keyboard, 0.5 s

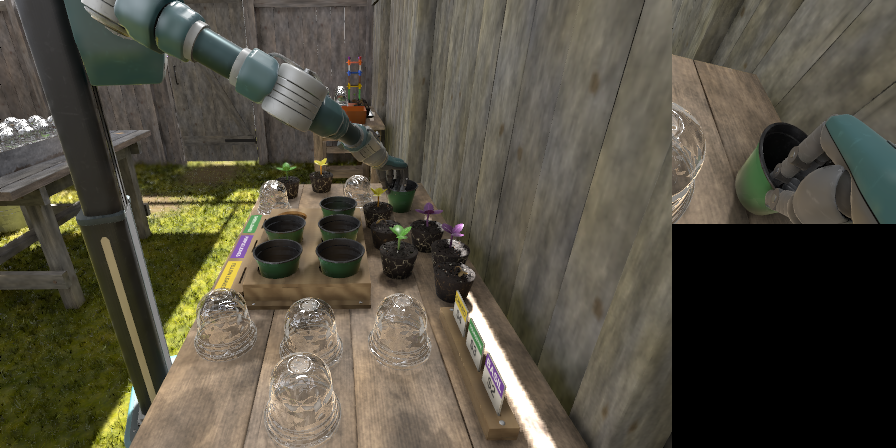R 162 392 1082, 15 97 17, 69 -23 69, 0, tips 16 38 125, 21 53 126, 4 52 124, -13 53 122, -28 50 110. Base. Camera 470, 0 43 90, 100 1 0

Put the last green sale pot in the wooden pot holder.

> a28 r91 s16 q2 thumb 0 -1 0 index 0 1 0 little 1 -1 0
